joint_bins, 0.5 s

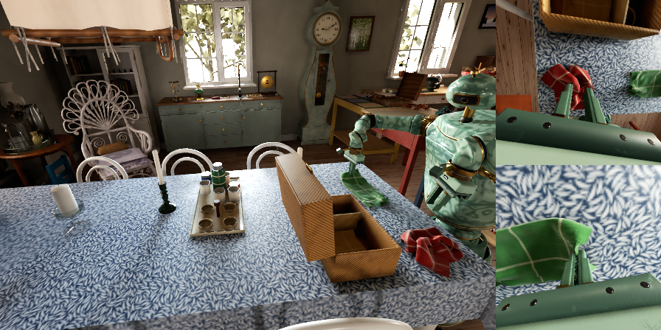R joints 101 39 -90 110 119 -107 83, 501 -157 53, 1 -1 -100, 38 -92 1, 3. L joints 152 91 -107 131 152 -125 95, 386 365 219, 17 -12 -98, 12 -98 14, 22. Torso joints 180. Base. Camera 857 1073 683, 16 -88 -44, -99 -17 -3

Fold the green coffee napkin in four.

161 100 111 134 150 108 170 0 128 128 128 128 128 128 128 50 128 128 128 128
